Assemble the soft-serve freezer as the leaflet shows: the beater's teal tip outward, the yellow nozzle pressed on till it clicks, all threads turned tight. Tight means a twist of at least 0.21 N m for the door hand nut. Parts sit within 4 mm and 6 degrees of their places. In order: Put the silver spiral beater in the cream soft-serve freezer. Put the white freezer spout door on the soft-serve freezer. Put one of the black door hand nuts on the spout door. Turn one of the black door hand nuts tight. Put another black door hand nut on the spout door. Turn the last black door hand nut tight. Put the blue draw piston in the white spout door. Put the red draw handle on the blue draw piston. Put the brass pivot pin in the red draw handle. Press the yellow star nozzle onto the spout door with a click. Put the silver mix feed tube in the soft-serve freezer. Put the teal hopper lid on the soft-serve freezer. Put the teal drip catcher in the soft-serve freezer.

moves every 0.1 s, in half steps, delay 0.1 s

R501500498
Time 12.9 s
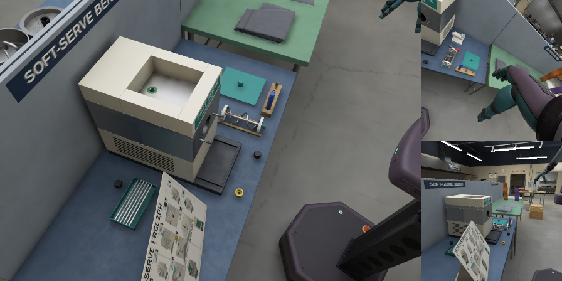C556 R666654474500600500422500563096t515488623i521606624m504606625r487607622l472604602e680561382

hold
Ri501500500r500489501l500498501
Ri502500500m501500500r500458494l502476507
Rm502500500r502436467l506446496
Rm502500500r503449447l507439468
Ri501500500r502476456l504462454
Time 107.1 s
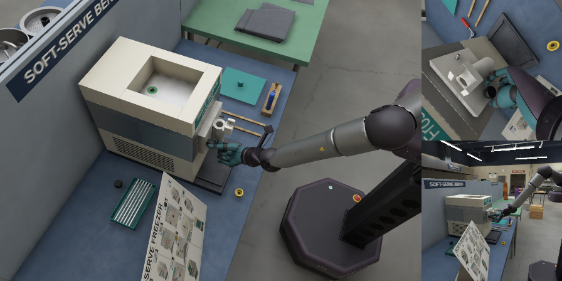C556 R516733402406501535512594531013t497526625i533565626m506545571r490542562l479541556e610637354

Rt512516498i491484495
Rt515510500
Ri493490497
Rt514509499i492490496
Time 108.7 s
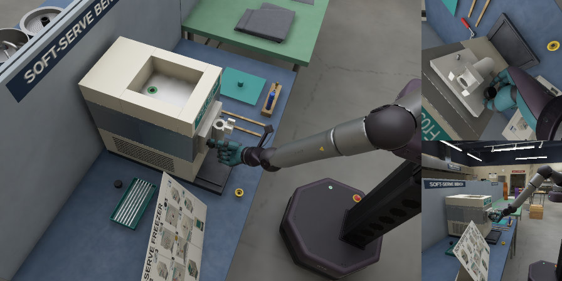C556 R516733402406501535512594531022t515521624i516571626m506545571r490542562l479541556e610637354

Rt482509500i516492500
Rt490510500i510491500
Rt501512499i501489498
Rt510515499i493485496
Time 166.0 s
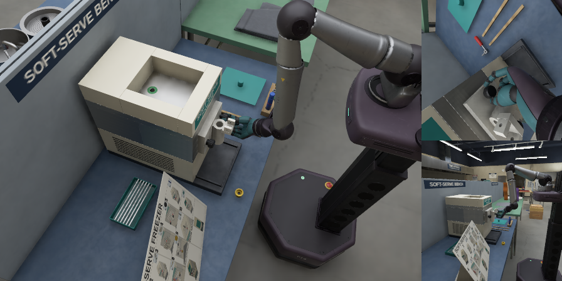C556 R528733431406503535514594531005t499532624i532560625m506545570r490542562l479541556e565622426

Rt515511499i492488496
Ri492488495
Rt515512498i491488495
Rt515513496i492488494
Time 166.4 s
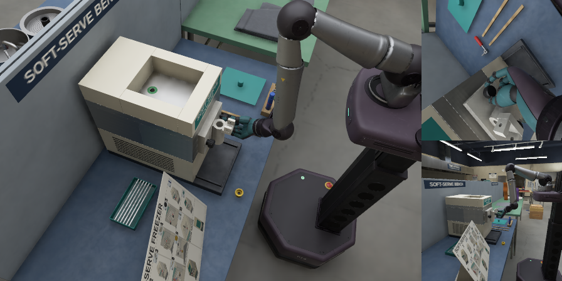C556 R528733431406503535514594531007t502531625i529561625m506545570r490542562l479541556e565622426

Rt515514495i492487494
Rt514516494i493486494
Rt513517494i494485494
Ri496484495
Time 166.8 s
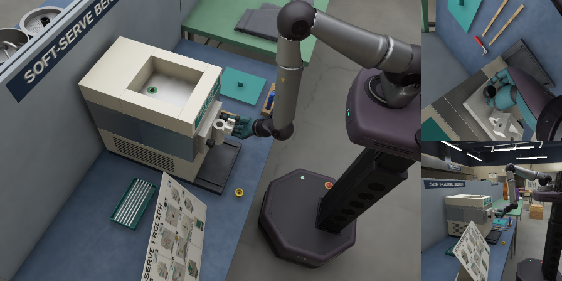C556 R528733431406503535514594531013t512527625i520566625m506545570r490542562l479541556e565623426

Rt508519494
Rt502499500i499502500
Rt500495500i499505500
Rt498495500i500505500
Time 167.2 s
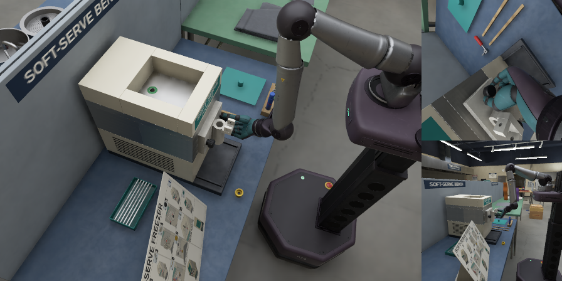C556 R528733431406502535514594531015t517526625i515568625m506545570r490542562l479541556e565622426

Rt493498500i506502500
Rt485503500i513498500
Rt483507500i517493500
Rt487509499i512491499
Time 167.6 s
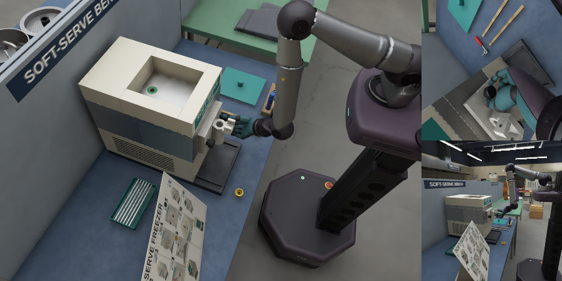C556 R528733431406503535514594531018t506524625i524570625m506545570r490542562l479541556e565622426

Rt497511500i503490499
Rt507514499i495486497
Rt512516498i491484496
Rt515511499i493488496
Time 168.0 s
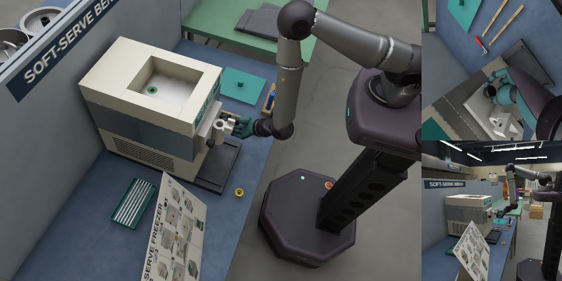C556 R528733431406503535514594531004t499533625i531559625m506545570r490542562l479541556e565622426

Ri493489496
Rt515511498i493489495
Rt514512496i492488494
Rt514513495i492488494
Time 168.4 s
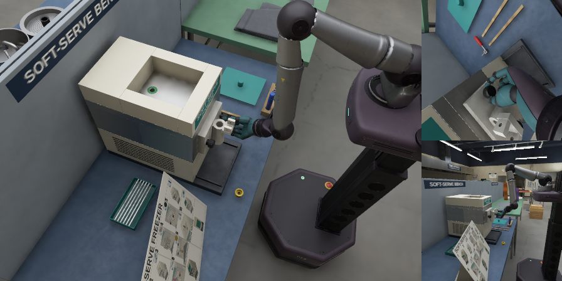C556 R528733431406503535514594531008t504530625i528562625m506545570r490542562l479541556e565622426

Rt514515495i493487495
Rt513516495i494486495
Rt512518494i496485495
hold
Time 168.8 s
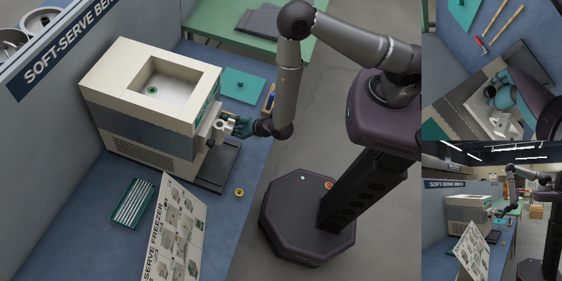C556 R528733431406503535514594531013t512527625i518565625m506545570r490542562l479541556e565622426

Rt504500499i497502500
Rt502497500i498505500
Rt502496500i499505500
Rt496497500i503503500
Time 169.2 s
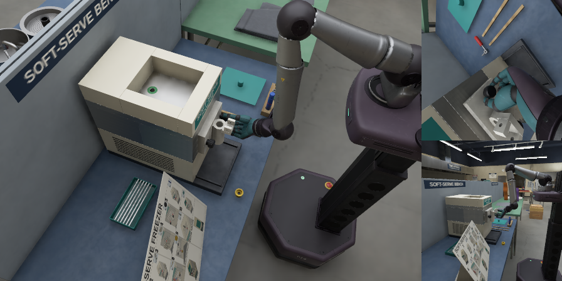C556 R528733431406503535514594531017t516525624i515569625m506545570r490542562l479541556e565622426

Rt489500500i511500500
Rt483505500i516495500
Rt484509500i515492500
Rt493510499i507491499
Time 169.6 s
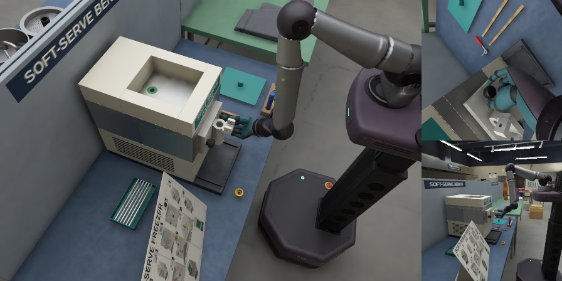C556 R528733431406503535514594531016t503525625i528568625m506545570r490542562l479541556e565622426

Rt504513499i498488498
Rt512516498i492484496
Rt515511499i492487496
hold
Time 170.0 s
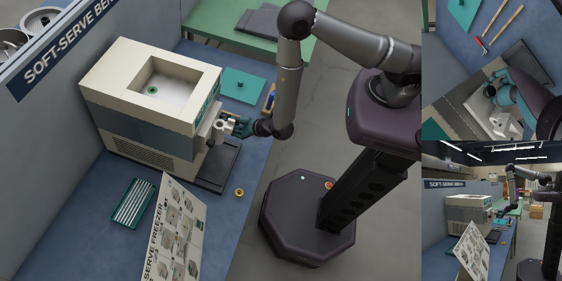C556 R528733431406503535514594531004t500534624i531559625m506545570r490542562l479541556e565622426

Rt514510498i492488495
Rt514512497
Rt514513496i492488494
Rt515514495i492487494
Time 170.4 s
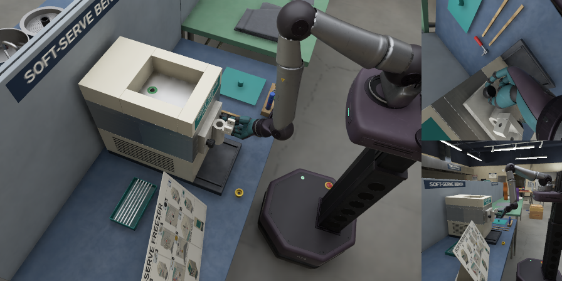C556 R528733431406503535514594531008t504530625i528562625m506545570r490542562l479541556e565623426

Rt515515495i492487494
Rt514517495i494485495
Ri496484495
Rt505500500i496501500
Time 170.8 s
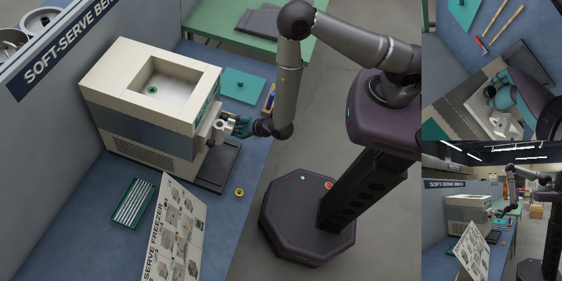C556 R528733431406503535514594531014t512527625i517566625m506545570r490542562l479541556e565622426

Rt504498500i498503500
Rt502496499i499505500
Rt499497499i501504499
Rt492499500i508501500
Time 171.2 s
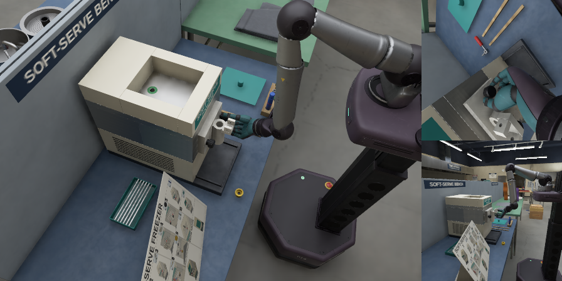C556 R528733431406503535514594531019t517524624i514570625m506545570r490542562l479541556e565622426

Rt484504500i514496500
Rt482508500i516492500
Rt489509500i511491500
Rt500511500i502490499
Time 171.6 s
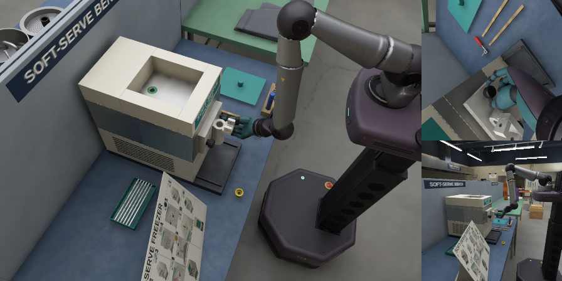C556 R528733431406503535514594531013t499527624i530566625m506545570r490542562l479541556e565622426

Rt509515499i493486497
Rt513516498i491484495
Rt514511499i492488496
Rt514511498i493488495
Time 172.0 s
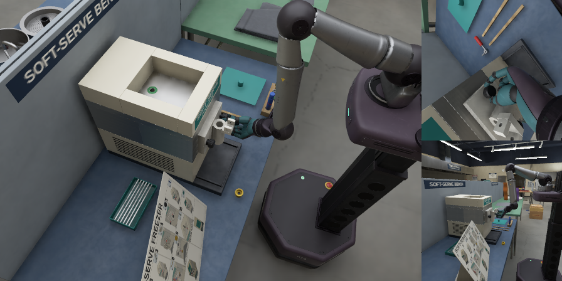C556 R528733431406503535514594531005t500533625i530560625m506545570r490542562l479541556e565622426

Rt515511498i493488495
Rt515513496i493488494
Rt515514495i492487494
Rt515515495i492486494
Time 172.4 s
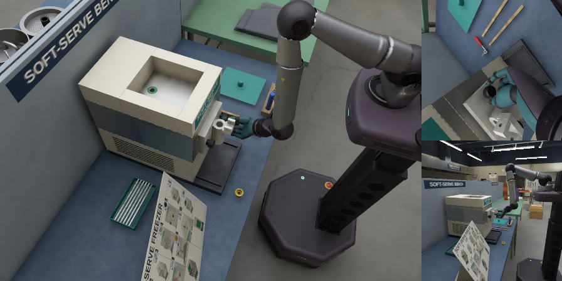C556 R528733431406503535514594531009t504530625i526563625m506545570r490542562l479541556e565622426

Rt514516495i493485495
Rt513518495i495484495
Rt511519494
Rt505500499i498501499
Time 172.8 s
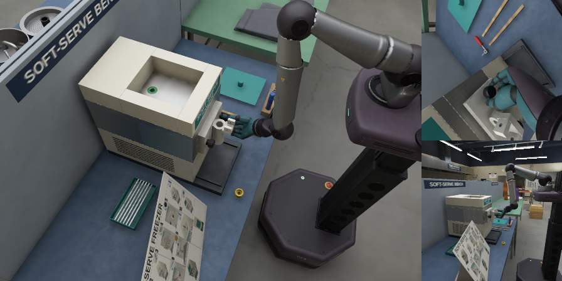C556 R528733431406503535514594531015t513526625i516567626m506545570r490542562l479541556e565622426

Rt502497499i499504499
Rt501496500i500504500
Rt495498500i505503500
Rt487502500i512499500
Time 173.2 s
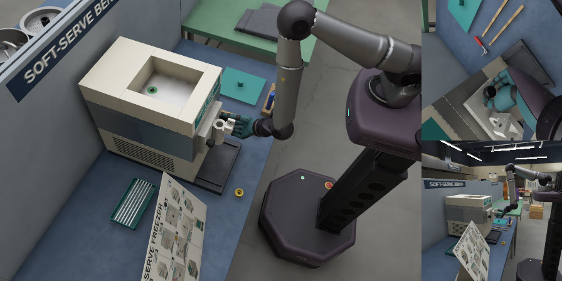C556 R528733431406503535514594531020t516523624i515571625m506545570r490542562l479541556e565622426

Rt482507500i516494500
Rt485509500i514492500
Rt495511499i505490499
Rt506514499i496487497
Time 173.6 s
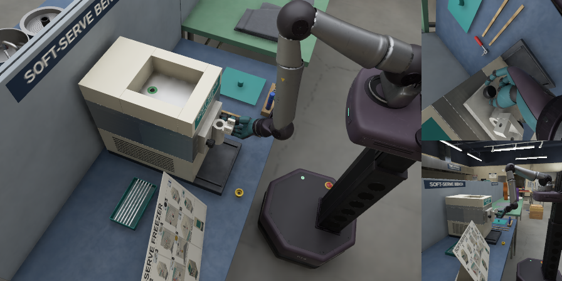C556 R528733431406503535514594531011t497529625i532565625m506545570r490542562l479541556e565622426

Rt513516498i491484495
Rt515510499i492488496
Rt515510499
Rt514510498i493488496
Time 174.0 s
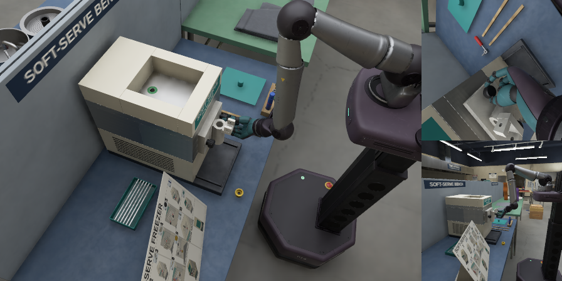C556 R528733431406503535514594531006t501532625i529561625m506545570r490542562l479541556e565622426

Rt514512497i493487495
Rt514513496i493487495
Rt514515495i493486494
Rt513516494i493486494
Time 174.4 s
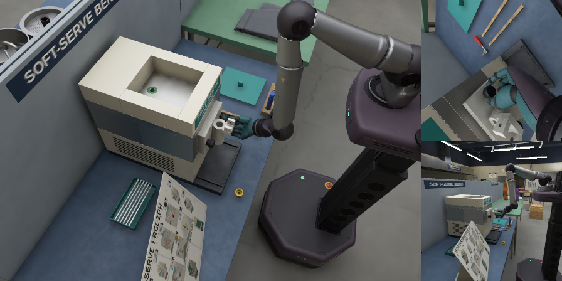C556 R528733431406503535514594531011t507529625i524564626m506545570r490542562l479541556e565623426

Rt512517494i494485494
R503498504t511518494i497484495
Rt504500500i497501500
Rt502497500i499504500
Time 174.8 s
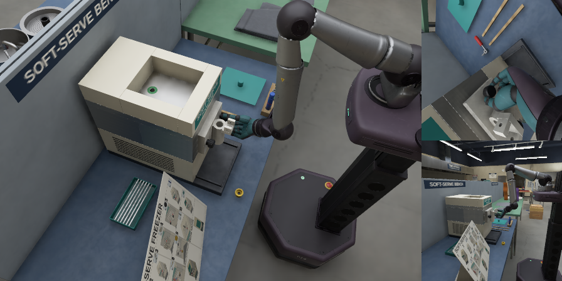C556 R528733431406503535514594531013t515527624i515566625m506545570r490542562l479541556e565622426

Rt501495500i499505500
Rt498497500i502504500
Rt490500500i509501500
Rt484505500i515495500
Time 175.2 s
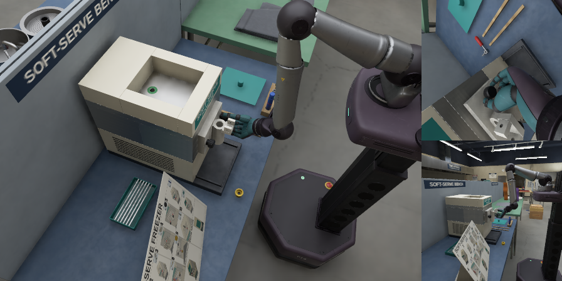C556 R528733432406502535514594531021t515523624i516571625m506545570r490542562l479541556e565622426

Rt483508500i516492500
Rt491509499i509491499
Rt502512499i500489498
Rt511516498i493485496
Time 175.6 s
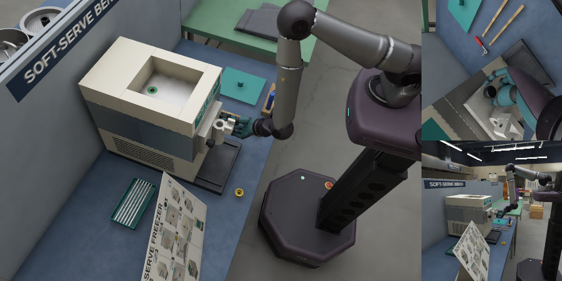C556 R528733431406503535514594531008t497531624i533563625m506545570r490542562l479541556e565622426

Rt513516498i491485495
Rt514510499i493489496
Rt514510499i493489496
Rt515511498i493489496
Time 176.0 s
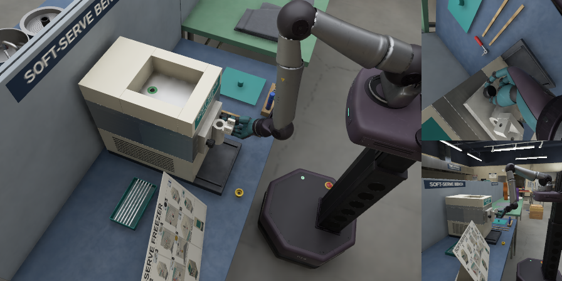C556 R528733431406503535514594531005t501532625i529560625m506545570r490542562l479541556e565622426

Rt514513496i492489495
Rt514514495
Rt514516494i493487494
Rt513517495i494486495
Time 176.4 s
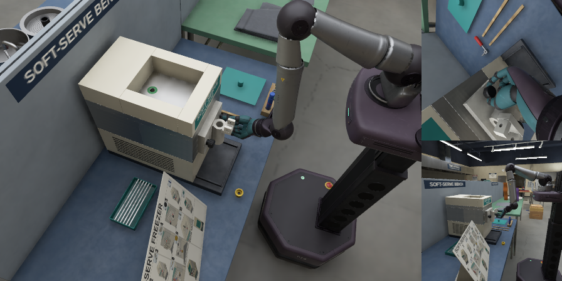C556 R528733431406503535514594531011t507528624i523564625m506545570r490542562l479541556e565622426

Rt512518494
Rt510519494
Rt503499499i498503500
Rt502496500i499506500
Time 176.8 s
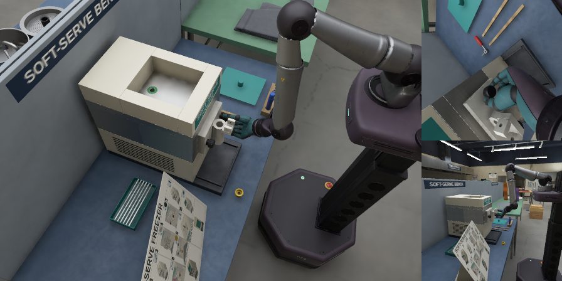C556 R528733431406503535514594531014t516527624i515566625m506545570r490542562l479541556e565622426

Rt500496500
Rt493498500i506503500
Rt486502500i513498500
Rt482507500i517493500
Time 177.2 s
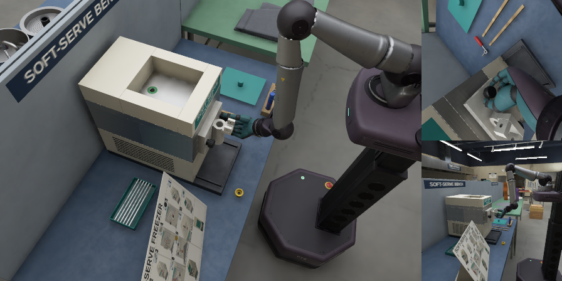C556 R528733432406503535514594531020t512523624i518571625m506545570r490542562l479541556e565622426

Rt487509500i512491500
Rt497511500i503490499
Rt508514499i495486497
R502498501t513516498i491484495
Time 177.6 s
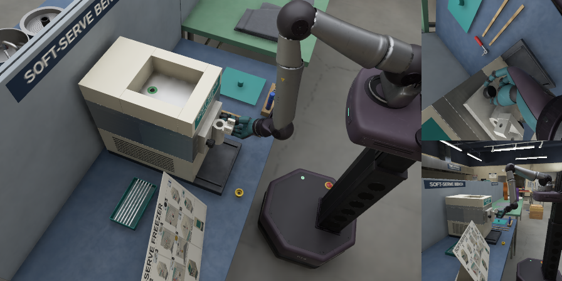C556 R528733431406503535514594531006t498532625i531561625m506545570r490542562l479541556e565622426

Rt515511499i493488496
Ri493489496
Rt515511498i493488495
Rt514512497i492488495
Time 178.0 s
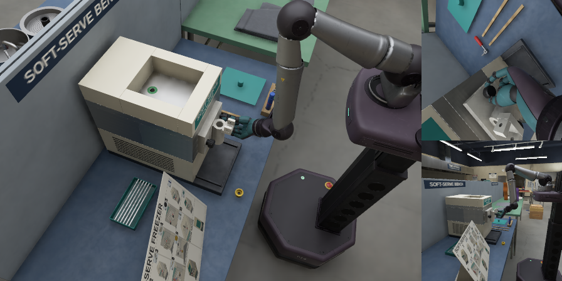C556 R528733431406503535514594531007t502531625i529561625m506545570r490542562l479541556e565622426

Rt514513495i492487494
Rt515515495i493487494
Rt514516494i494486494
Rt513518495i495485495
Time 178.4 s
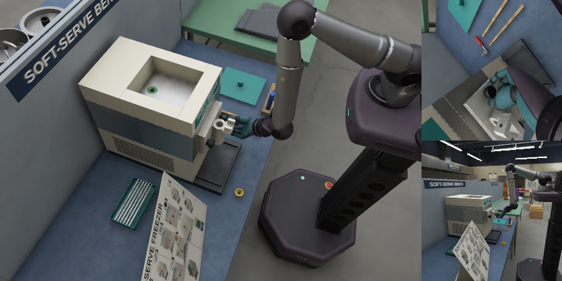C556 R528733431406503535514594531012t508527625i521565625m506545570r490542562l479541556e565622426

Rt511519494
Rt505500499i497501500
Rt503497499i499504500
Rt501496500i499505500
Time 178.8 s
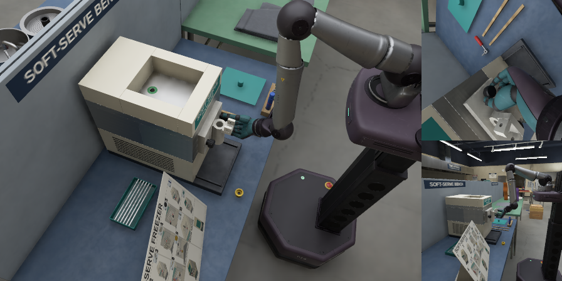C556 R528733431406503535514594531016t516525624i515568625m506545570r490542562l479541556e565622426

Rt496498500i504503500
Rt488501500i511500500
Rt483506500i516495500
Rt484508500i515492500
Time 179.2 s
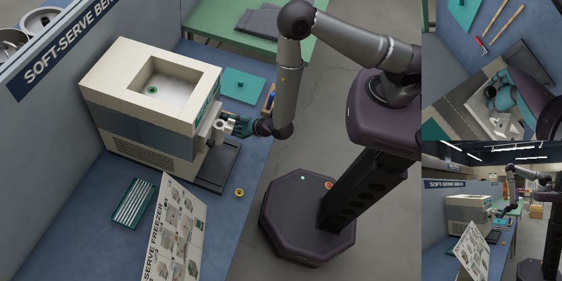C556 R528733431406503535514594531019t509523624i522570625m506545570r490542562l479541556e565622426

Rt493510500i507491499
Rt504513500i498488498
Rt512516498i492484495
Rt515511499i492487496
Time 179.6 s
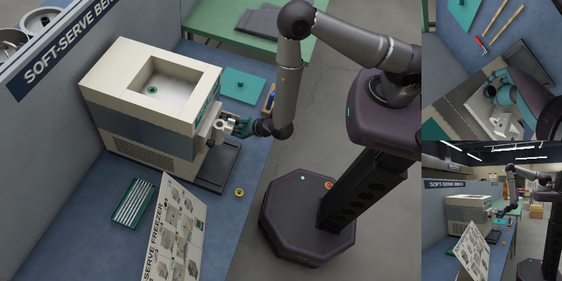C556 R528733431406503535514594531005t499533625i531560625m506545570r490542562l479541556e565622426

hold
Rt514511498i492488495
Rt514512497i492488495
Rt515513496i492487494
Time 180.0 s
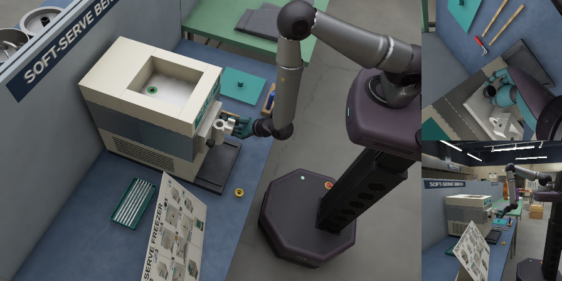C556 R528733431406503535514594531007t502531625i529562625m506545570r490542562l479541556e565622426

Rt515514495i492487494
Rt515516495i493486495
Rt514517495i494485495
Rt512519494
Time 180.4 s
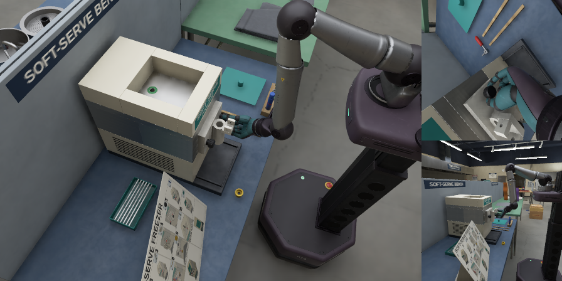C556 R528733432406503535514594531014t509526625i520566625m506545570r490542562l479541556e565622426

Rt506501500i496501500
Rt504499499i498503500
Rt502496500i498505500
Rt499497499i501503499
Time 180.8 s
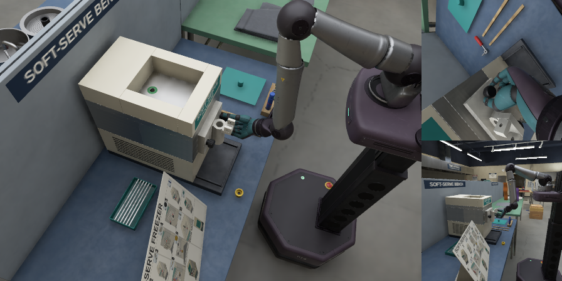C556 R528733431406503535514594531017t516525625i515569626m506545570r490542562l479541556e565622426

Rt491499500i507501500
Rt484504500i514497500
Rt482508500i516493500
Rt489509500i511491500
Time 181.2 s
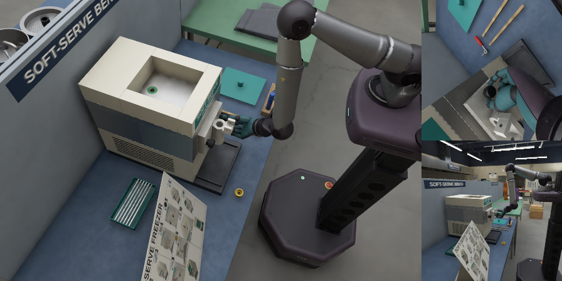C556 R528733431406503535514594531018t505524625i525569625m506545570r490542562l479541556e565622426

Rt500512499i502489498
Rt510515499i494485497
Rt513516498i491484495
Rt514511499i492488496
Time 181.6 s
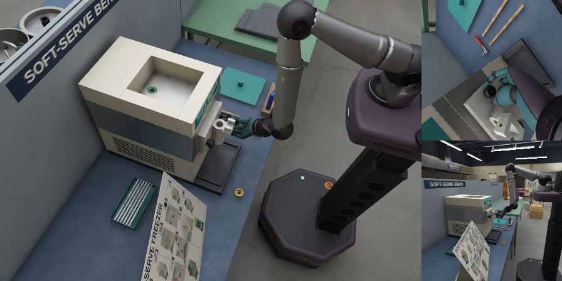C556 R528733431406503535514594531005t500533625i531560625m506545570r490542562l479541556e565622426

Rt514511498
Rt515511498i493488495
Rt515512496i492488494
Rt515514496i491487494
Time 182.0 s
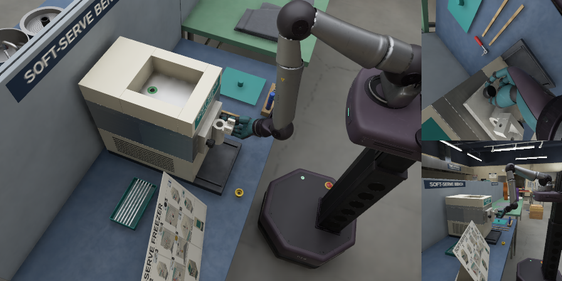C556 R528733431406503535514594531008t503530625i528562625m506545570r490542562l479541556e565622426

Rt515515495
Rt515517495i494485495
Ri496484495
Rt512519494
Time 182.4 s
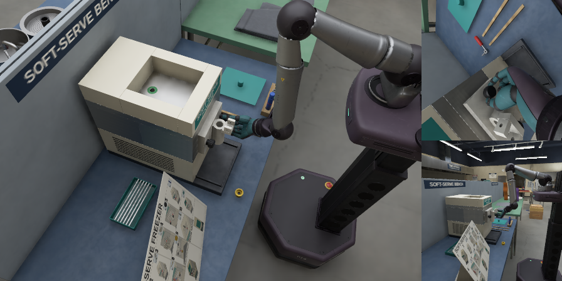C556 R528733431406503535514594531014t511526625i518566626m506545570r490542562l479541556e565622426

Rt505500499i498501499
Rt502497499i499504499
Rt500496500
Rt495498500i505502500
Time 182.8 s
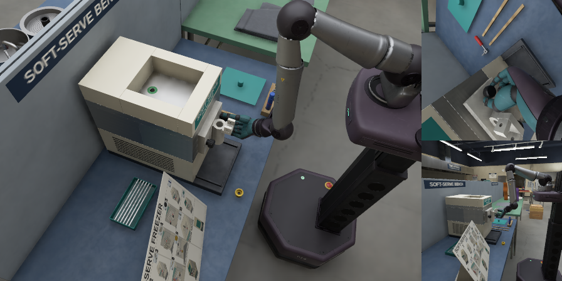C556 R528733431406503535514594531018t517524624i514569625m506545570r490542562l479541556e565622426

Rt487502500i512499500
Rt482507500i517494501
Rt484508500i514492500
Rt495510499i505490499
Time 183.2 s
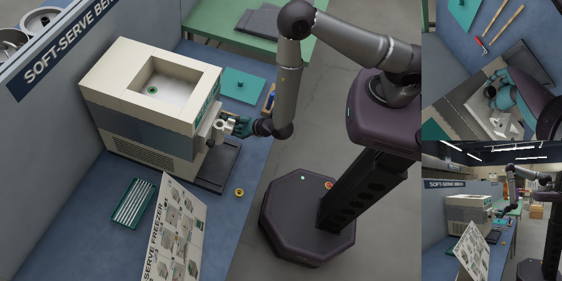C556 R528733431406503535514594531015t501526625i529568626m506545570r490542562l479541556e565622426

Rt506514499i496487497
Rt513516498i491484496
Rt515511499i493488496
Ri493489496
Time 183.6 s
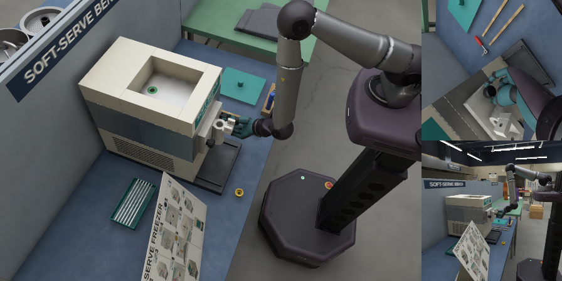C556 R528733431406503535514594531004t500534624i530559625m506545570r490542562l479541556e565622426

Rt514511498i492489495
Rt514512497
Rt514513496i492488495
Rt514515495i493487494
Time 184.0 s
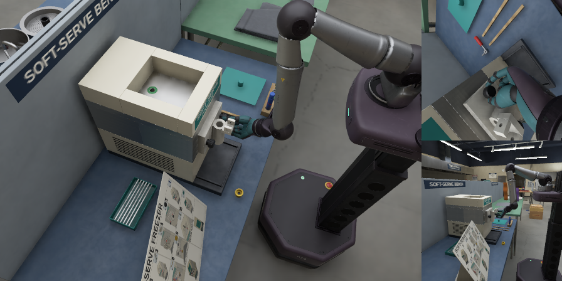C556 R528733431406503535514594531009t505530625i526563625m506545570r490542562l479541556e565622426

Rt514516494i494486494
Ri495485494
Rt510518494i497484495
Rt504500500i496501500
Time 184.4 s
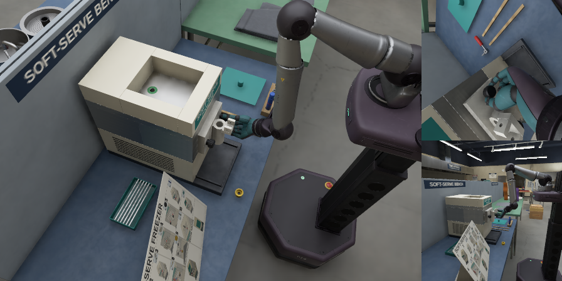C556 R528733431406503535514594531013t514527624i517566625m506545570r490542562l479541556e565622426

Rt503497499i499504500
Rt502496500i500505500
Rt498497500i502504500
Rt490500500i509501500
